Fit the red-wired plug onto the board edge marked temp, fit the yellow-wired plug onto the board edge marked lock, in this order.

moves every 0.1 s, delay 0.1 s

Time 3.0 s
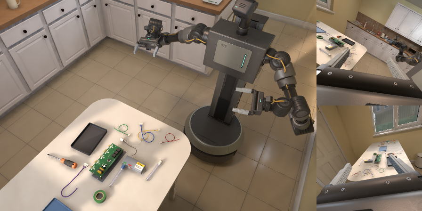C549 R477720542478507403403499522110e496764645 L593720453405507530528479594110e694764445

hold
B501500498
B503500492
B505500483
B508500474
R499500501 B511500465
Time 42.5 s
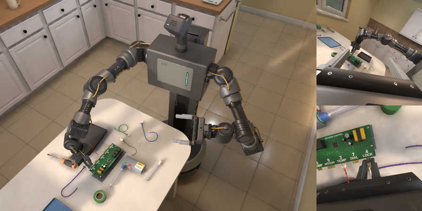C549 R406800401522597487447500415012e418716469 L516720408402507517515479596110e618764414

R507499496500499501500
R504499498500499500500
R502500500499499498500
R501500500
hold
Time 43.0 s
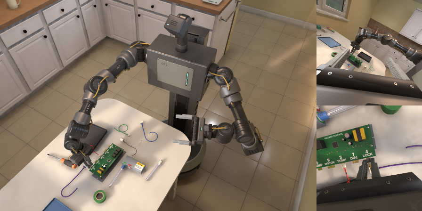C549 R406800401521597487448500415012e418716469 L517720408402507517515479596110e618764414

hold
hold
R501500500
R500500500
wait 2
R499500501
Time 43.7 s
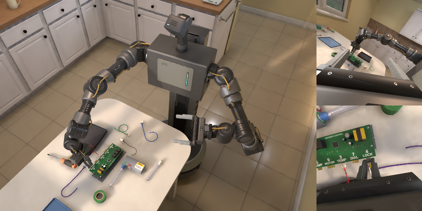C549 R406800401522597487448500414012e417716469 L517720408402507517515479597110e618764414

hold
hold
R499500501500500500510
hold
hold
R499499501
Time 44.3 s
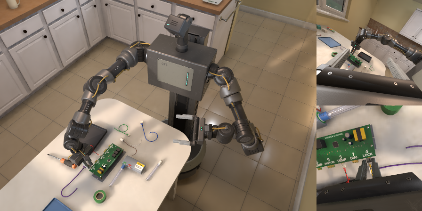C549 R405800401522597486448500414022e417716469 L517720408402507517515479596110e618764414

hold
hold
hold
R500498500
R500495500
R499489501
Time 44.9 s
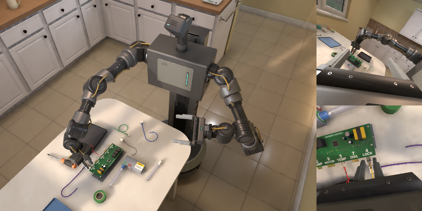C549 R405799401522597486448500414022e417716469 L516720408402507517515479596110e618764414

R497483502499501501500
R494476503497502504500
R492470503496502507500
R490470503494502509500
R491473503493503509500
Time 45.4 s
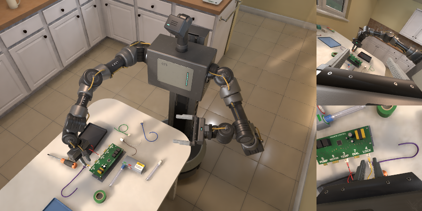C549 R403790402517597483447494416022e411707474 L517720408402507517515479596110e618764414

R493480503494503507500
R495487502496502505500
R497494500
hold
hold
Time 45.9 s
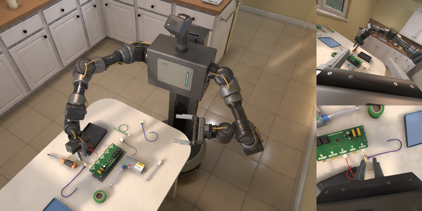C549 R400781403505596474445481419022e404699482 L517720408402507517515479596110e618764414

hold
R500500501
hold
hold
hold
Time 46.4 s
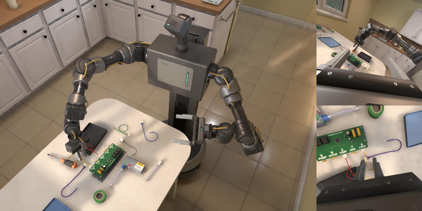C549 R400781403505596474445481419022e404699482 L517720408402507517515479596110e618764414

hold
hold
hold
hold
hold
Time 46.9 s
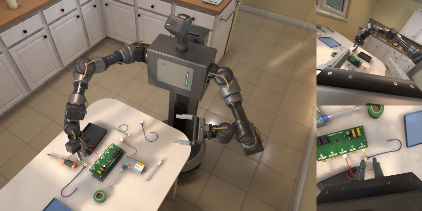C549 R400781403505596474445481419022e404699482 L517720408402507517515479596110e618764414

done
